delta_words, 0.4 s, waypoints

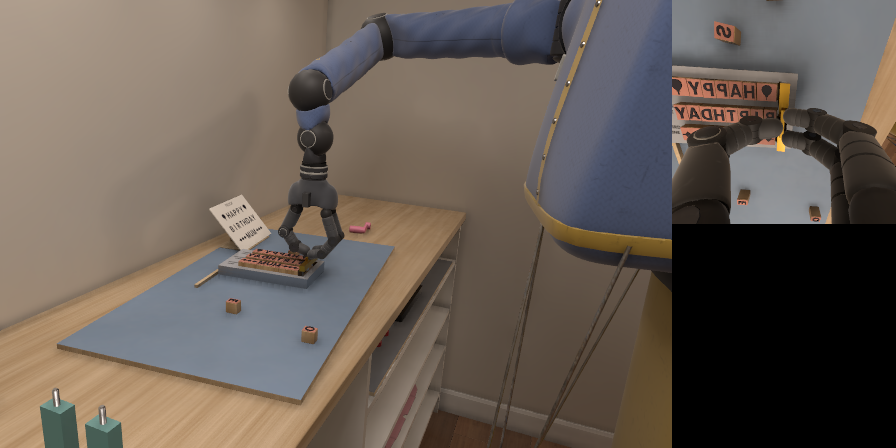R -38 388 1082, 0 100 0, 96 0 -28, 0, tips 0 -13 159, 15 8 160, -15 8 161. Base. Camera 455, 1 28 96, 100 -5 0

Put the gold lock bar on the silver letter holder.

R left 2 down 8 away 1t500506496i500496497m500495497 B500500500
